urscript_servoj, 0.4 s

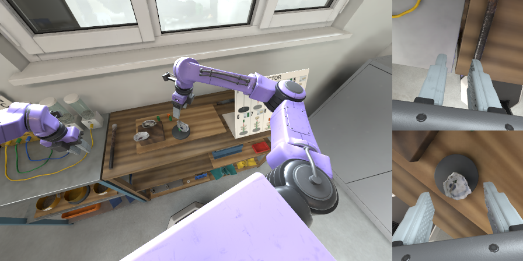R joints 90 52 98 103 -58 -103 -133, 534 -184 180, 17 14 -98, 60 -80 -1, 64. L joints 134 29 28 90 113 69 -3, 563 251 137, 5 0 -100, -22 -98 -1, 29. Torso joints 634. Camera 113 -37 621, 52 -28 -81, -49 -87 0
servoj([1.5735, 0.9017, 1.7142, 1.8047, -1.0134, -1.8042, -2.3196]) # right
rq_move(81) # right
servoj([2.3320, 0.5034, 0.4828, 1.5732, 1.9766, 1.1970, -0.0494]) # left
rq_move(177) # left
set_torso([0.634])

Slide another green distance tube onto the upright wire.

servoj([1.5808, 0.5104, 1.5894, 1.2126, -0.9737, -1.8748, -2.2180]) # right
rq_move(141) # right
servoj([2.3311, 0.5036, 0.4826, 1.5752, 1.9760, 1.1939, -0.0466]) # left
set_torso([0.635])
